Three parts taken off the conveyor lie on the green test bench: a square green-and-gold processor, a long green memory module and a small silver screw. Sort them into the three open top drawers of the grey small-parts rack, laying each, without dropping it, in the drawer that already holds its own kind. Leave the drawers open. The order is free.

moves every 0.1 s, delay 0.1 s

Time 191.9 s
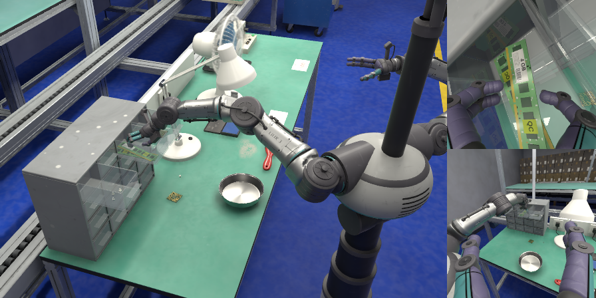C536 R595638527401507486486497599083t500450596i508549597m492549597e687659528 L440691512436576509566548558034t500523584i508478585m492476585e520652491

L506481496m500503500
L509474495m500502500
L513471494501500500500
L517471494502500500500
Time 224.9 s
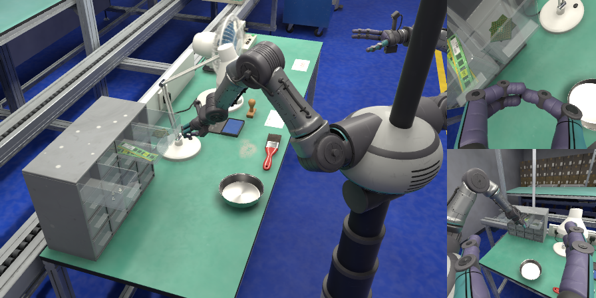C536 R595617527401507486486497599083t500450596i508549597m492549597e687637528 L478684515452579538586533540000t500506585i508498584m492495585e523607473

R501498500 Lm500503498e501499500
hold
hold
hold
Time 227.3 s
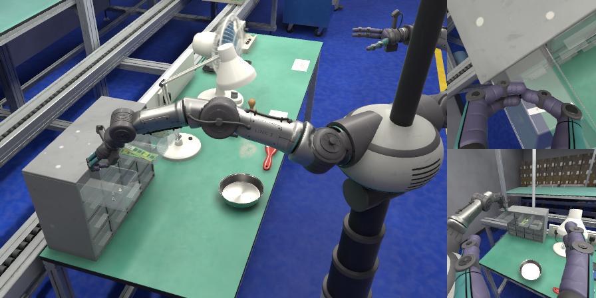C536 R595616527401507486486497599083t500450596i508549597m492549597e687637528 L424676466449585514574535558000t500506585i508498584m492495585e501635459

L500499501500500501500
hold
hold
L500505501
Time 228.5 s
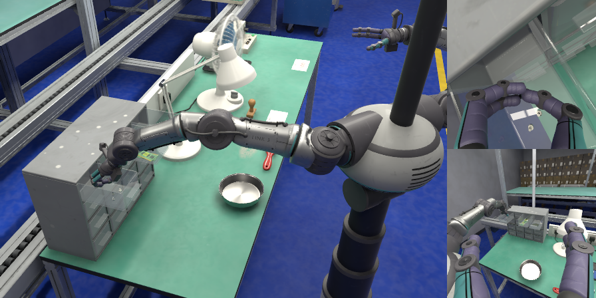C536 R595616527401507486486497599083t500450596i508549597m492549597e687637528 L424692467449585513573535558000t500506584i508498584m492495585e500643460

L500508500499499501500
L500504500
L500501501500500500500
hold
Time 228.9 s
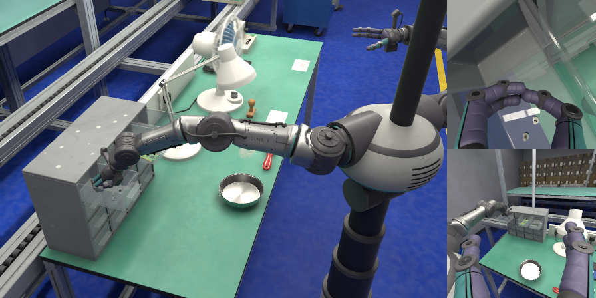C536 R595616527401507486486497599083t500450596i508549597m492549597e687637528 L424694467448585512572536559000t500506584i508498584m492495585e500644460

hold
Lt500498499m500503499
Lt500499500m500501500
Lt500501500m500499500
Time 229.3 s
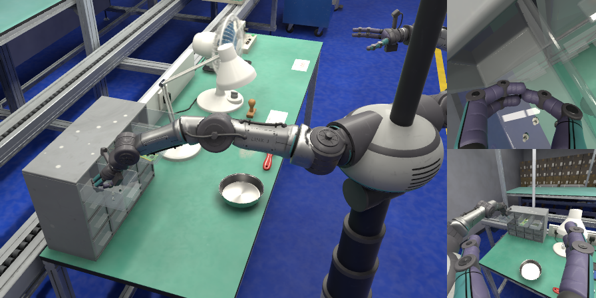C536 R595616527401507486486497599083t500450596i508549597m492549597e687637528 L424694467448585512573536559000t500506584i508498584m492495585e500644460

Li500499500
Lt500502500i500498500m500498500
Lt500502500i500497500m500498500
Lt500505500i500492501m500495500
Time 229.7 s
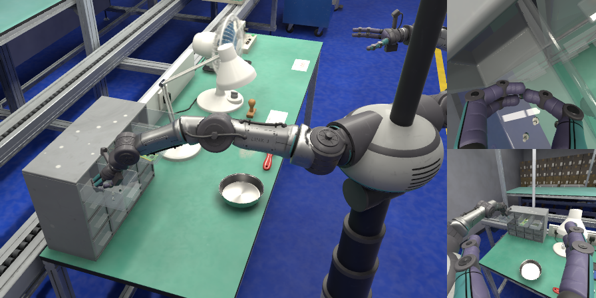C536 R595616527401507486486497599083t500450596i508549597m492549597e687637528 L424694467448585512573536559001t500508584i508497584m492493585e500644460

Lt500505500i500492501
hold
hold
hold
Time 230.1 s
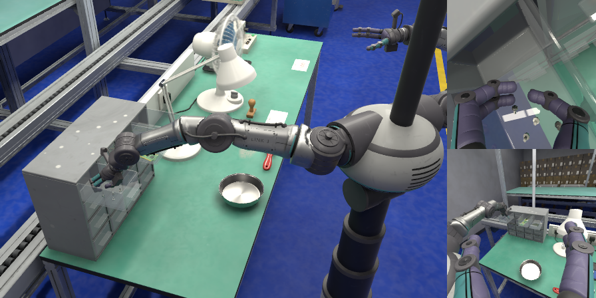C536 R595616527401507486486497599083t500450596i508549597m492549597e687637528 L424694467448585512573536559011t500512584i508489585m492489585e500644460

hold
L501499500t500501500
L500494498
L500488497501501499500
L500480497
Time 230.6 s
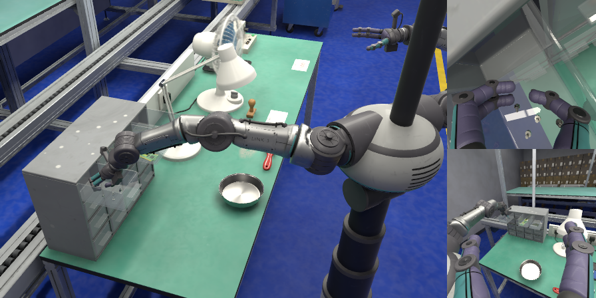C536 R595616527401507486486497599083t500450596i508549597m492549597e687637528 L424692467449585513573535558012t500513584i508489585m492489585e500643460

L500474498500501500500
L500471499
L500472500t500499500
L500477500
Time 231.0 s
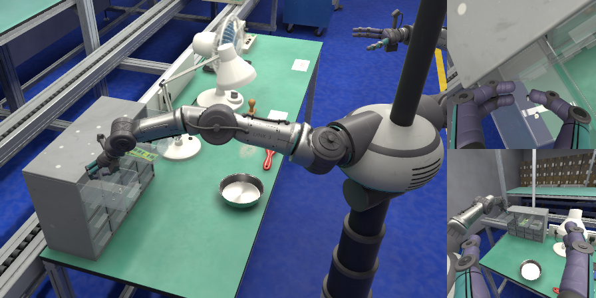C536 R595616527401507486486497599083t500450596i508549597m492549597e687637528 L424680466449585514574535558012t500513584i508489585m492489585e501637459

L500484500
L500492500
hold
hold
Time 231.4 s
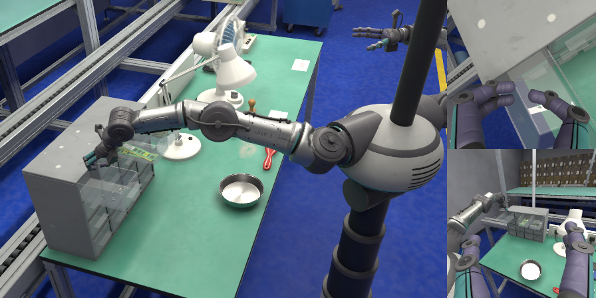C536 R595616527401507486486497599083t500450596i508549597m492549597e687637528 L424676466449585514574535558011t500512584i508489585m492489585e501636459

hold
L504498500500500501500t500503500i500497500m500497500
L511494499500500502500t500507500i500493499m500493499
L520489498500499504500t500510501i500490500m500490500
L528485496499499507500t500511500i500488500m500488500
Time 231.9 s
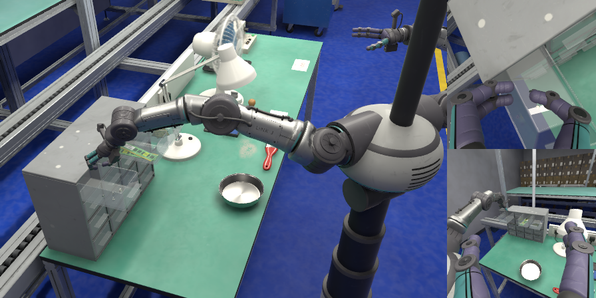C536 R595616527401507486486497599083t500450596i508549597m492549597e687637528 L427674466447584514573537558019t500516584i508485585m492485585e506624461

L536480495499498508500t500512500i500488501m500488501
L543478494499497509500t500512502i500488503m500488503
L543479494499498509500t500512505i500489505m500488505
L538482494499498507500i500491504
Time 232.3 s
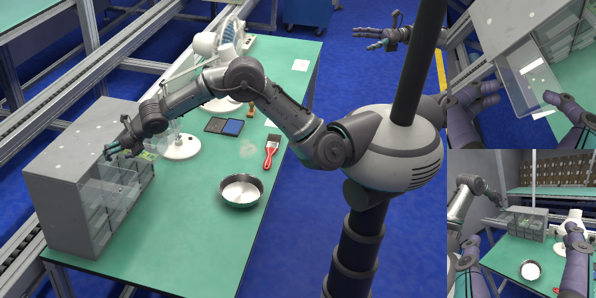C536 R595616527401507486486497599083t500450596i508549597m492549597e687637528 L443665464435576511565547559046t500529586i508472587m492472587e521603458

L527488496499498505500i500495503
L517493498500499503500
L508496499500500501500
hold
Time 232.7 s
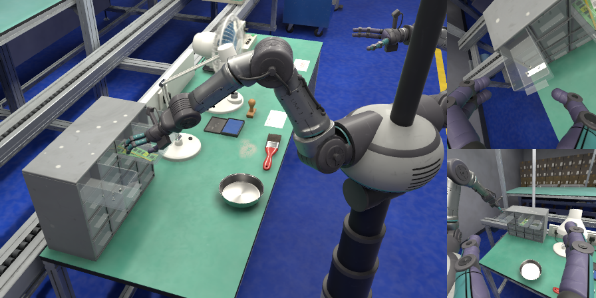C536 R595616527401507486486497599083t500450596i508549597m492549597e687637528 L453659462430571509561552560059t500536589i508465590m492465590e529597455

L500500500
hold
hold
hold
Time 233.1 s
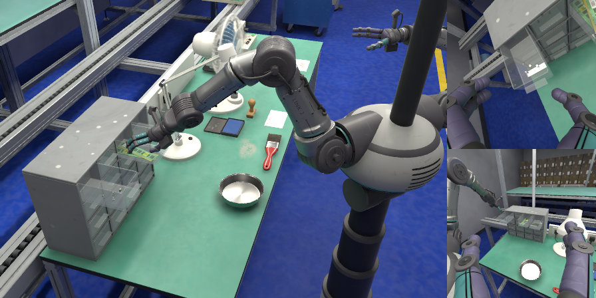C536 R595616527401507486486497599083t500450596i508549597m492549597e687637528 L453659462430571509561552560059t500536590i508465591m492465590e529597455

hold
hold
hold
hold
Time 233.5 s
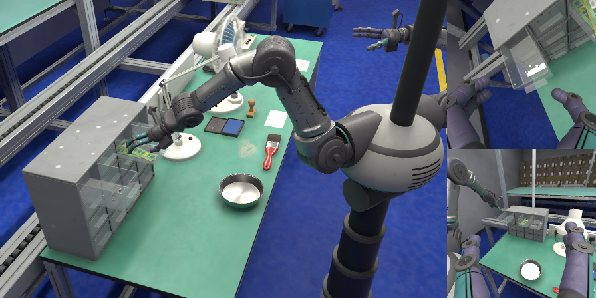C536 R595616527401507486486497599083t500450596i508549597m492549597e687637528 L453659462430571509561552560059t500536590i508465591m492465590e529597455

done
